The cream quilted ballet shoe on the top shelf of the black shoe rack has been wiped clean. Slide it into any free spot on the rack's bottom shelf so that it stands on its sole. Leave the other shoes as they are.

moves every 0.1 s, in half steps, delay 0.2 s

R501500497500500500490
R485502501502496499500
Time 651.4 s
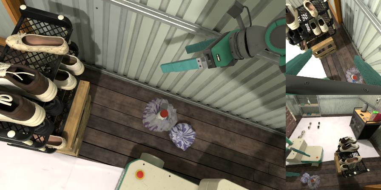C567 R550635330445581521567528569128e629591227

R462506508508492499491
R435512514512486498500
R413516518516480496490e476526556
R401518520516476498500e468532563
R397516521517476500491e466532564
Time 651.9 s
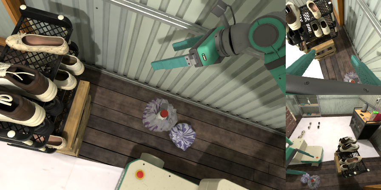C567 R539637333445581521561522576099e628593232

R397516521516476503500e462528565
R396516520517476504490e460528564
R397516521515476505500e455526564
R396516520513476506500
R396516520514476508500
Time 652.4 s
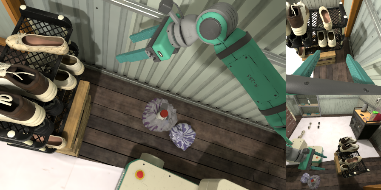C567 R510642339439577519541510591080e618601250

R396516520512476510500
R402514517511478511500e444520557
R412512516510480509500e446518550
R430510511507484508500e456510542
R450506510507488506500e467506532
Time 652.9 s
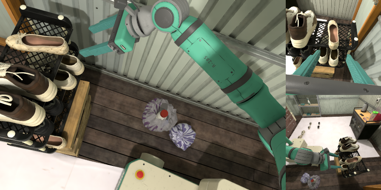C567 R482647344429570511518503598080e604606268

R470504505504492505500e481504518
hold
R499498498
hold
hold
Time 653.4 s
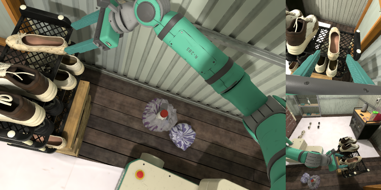C567 R472648346426567507510500600080e597608276

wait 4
R484516497
R464534501500498500500
R449544502
R448546504502498499500
R454542502502498499500e457516516
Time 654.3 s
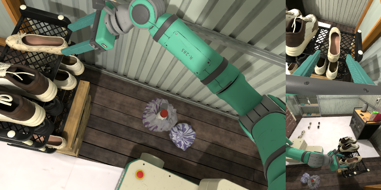C567 R468652347426567507509500600080e594609277

R464534501e464514511
R475524501500498500500e476508509
R485514501
hold
R499500498
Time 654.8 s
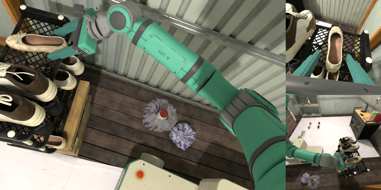C567 R457662348426567505507500600080e584612282

hold
R501498497502500499460
R499498498502500499460
R499500498501500502460
R501500497501500502460
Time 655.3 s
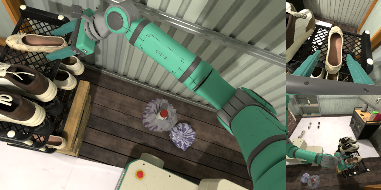C567 R456663348426567505507500600065e583612282

R501500497500500500490
R499500498500500500490
R501500497500500500490
R501500497500500500490
R501500497500500500490
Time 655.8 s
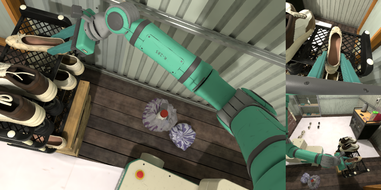C567 R456663348426567505507500600039e583612282

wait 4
R513484500
R529468498
R559470493498500501500
R585480483499500503500e557494453
R601490473500500504500e561500430
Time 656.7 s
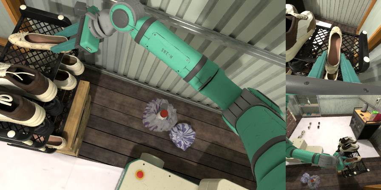C567 R460659348426567505507500600039e586611281

R604498465500500506500e562500421
R603506461500500506500e559496418
R600514458500500506500e553496418
R597526457500500504500e545494419
R594536454499502503500e537494422
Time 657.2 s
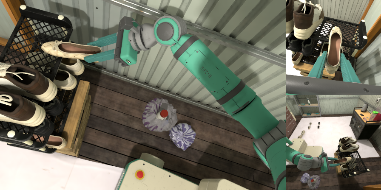C567 R487659340423564506508500600039e603610262

R585552453e528496427
R576566452499502498500e517498436
R562580455498502494500e508502448
R548590458499502492500e500506460
R530596461499502492500e489512472
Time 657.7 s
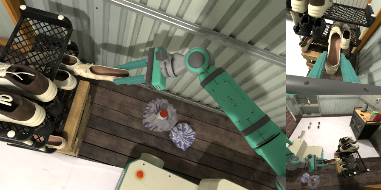C567 R511672328423563508510500599039e612609240

R516598464499504492500e482518481
R500588472499504492500e478520491
R495570481500502494500e478518498
R496538489
R498510494
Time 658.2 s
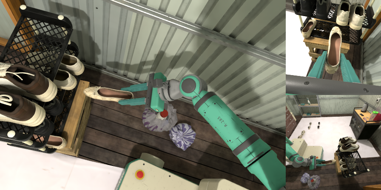C567 R516698319428569509513500599039e609613232

hold
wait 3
R500498500
hold
hold
hold
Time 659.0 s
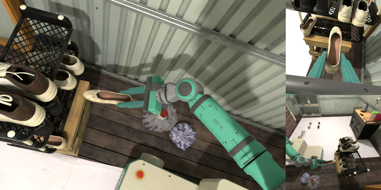C567 R515701319429569509513500599039e607614232

R489522493500502500500
R476548488499502498500
R456560486499502498500
R438562487500504500500e447536507
R424558490e438540506
R418552492503502501500e436538511
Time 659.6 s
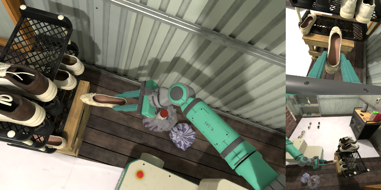C567 R510710317429570510514501599039e602618233

R413546496501502504500e435534514
R412540499501504504500e430534513
R410536499501504502500e426532513
R411534501501502502500
R413530502501502504500
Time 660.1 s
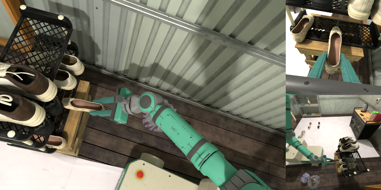C567 R486724315428568512517500599039e584628236

R420524504
R430518507
R439514508
R452512507
R463512505
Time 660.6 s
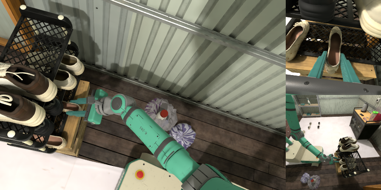C567 R463732317427567513518501598039e564635239

R478514504
R490514502
R497508499
hold
hold
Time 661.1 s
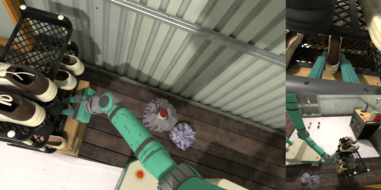C567 R454735319427567514519500598039e551637239

R500508496498500501530
hold
hold
R499498498500500500500
R516496498
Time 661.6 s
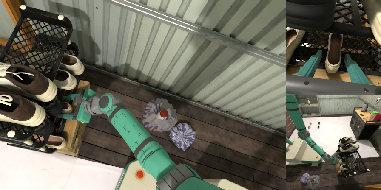C567 R454737318427567514519500598069e550637239

R540492493500500496500
R568486487499500492500e579488500
R587478482498500490500e596480494
R597472479498500488540e602474492
R594466478495500487540e594472488
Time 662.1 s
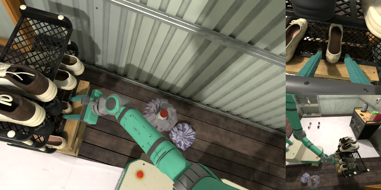C567 R465734317430570514519500598069e560635239

R580466481495500487540e574474487
R561470486498498488526e552480491
R538480492499498492500
R516492496
hold
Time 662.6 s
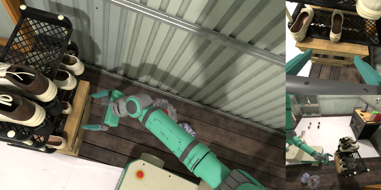C567 R486726312439579512519500598128e584628235

hold
hold
hold
hold
hold
